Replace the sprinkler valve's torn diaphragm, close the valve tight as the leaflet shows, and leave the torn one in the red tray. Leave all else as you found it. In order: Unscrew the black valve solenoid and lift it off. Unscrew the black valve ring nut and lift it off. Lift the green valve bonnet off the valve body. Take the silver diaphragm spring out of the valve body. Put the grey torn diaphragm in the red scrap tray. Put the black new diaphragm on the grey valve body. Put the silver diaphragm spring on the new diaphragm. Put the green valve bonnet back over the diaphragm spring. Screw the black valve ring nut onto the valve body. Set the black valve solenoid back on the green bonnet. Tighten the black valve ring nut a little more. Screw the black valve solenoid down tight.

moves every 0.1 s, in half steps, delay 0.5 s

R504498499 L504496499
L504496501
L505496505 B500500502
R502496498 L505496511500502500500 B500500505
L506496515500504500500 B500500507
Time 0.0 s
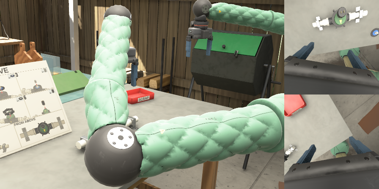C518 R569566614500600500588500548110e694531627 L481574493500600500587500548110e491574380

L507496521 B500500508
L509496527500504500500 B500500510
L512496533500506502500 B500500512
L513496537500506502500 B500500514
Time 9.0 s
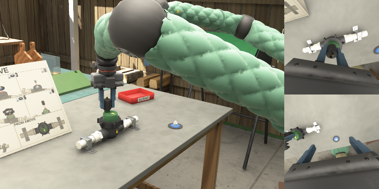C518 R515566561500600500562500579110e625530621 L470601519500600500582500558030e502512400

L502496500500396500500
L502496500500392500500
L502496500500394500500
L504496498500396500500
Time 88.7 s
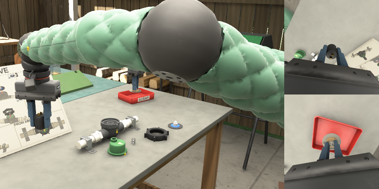C518 R495616634501600500535500594015e622559627 L430592450500600500401500511030e516515357

R504538499
R504538499
R504530499
R502522500498500502514
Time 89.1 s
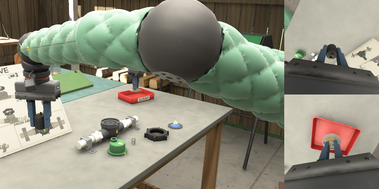C518 R495616635500600500535499594015e623559627 L430592450500600500401500511030e516515357

hold
R504500499500500500500
hold
hold
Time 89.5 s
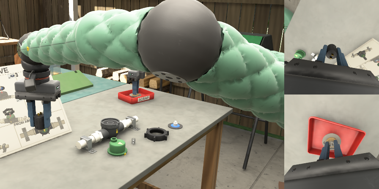C518 R495625635501600500535500594015e622563628 L430592450500600500401500511030e516515357

hold
R502482500
R504466498
R510454485
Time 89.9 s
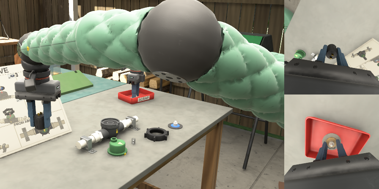C518 R495627635500600500535500594029e623564628 L430591450500600500401500511030e516515357

R520452467500500500509
R533464441
R543482422
R545494412e519496510
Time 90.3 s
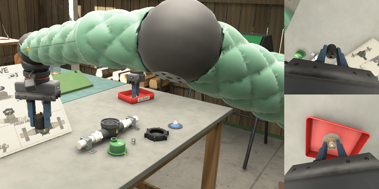C518 R495625635500600500535500594029e623563628 L430592450500600500401500511030e516515357

R547500407e517494508
R550502405
R550502403
R548502403
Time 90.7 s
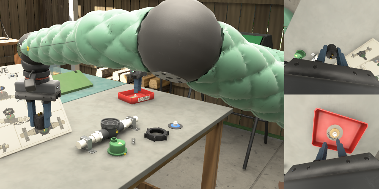C518 R499618627500600500535500594032e627559630 L430591450500600500401500511030e516515357

R550502403
R550502403
R550500401e494500497
R548500405e487498494
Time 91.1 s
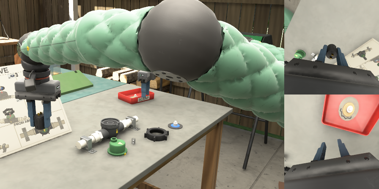C518 R510618605500600501535500594038e635557634 L430591450500600500401500511030e516515357

R550502403e487498494
R550502403
R548502405
R544502414
